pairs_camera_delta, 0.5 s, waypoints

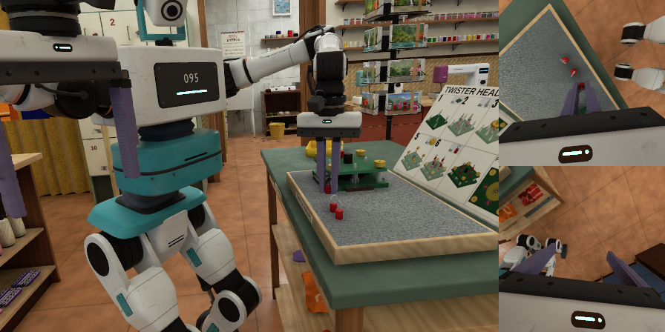R -201 22 382, 6 96 28, -57 26 -78, 128. L 178 47 720, 6 96 28, -92 -5 38, 14. Base. Camera 333, -6 -96 -28

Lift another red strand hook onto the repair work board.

L: position x=+2 y=+23 z=+7 rotation rx=-0.3 ry=-0.6 rz=+0.1 grip=-14 | base forward=+0 left=+0 turn_left=+0.0
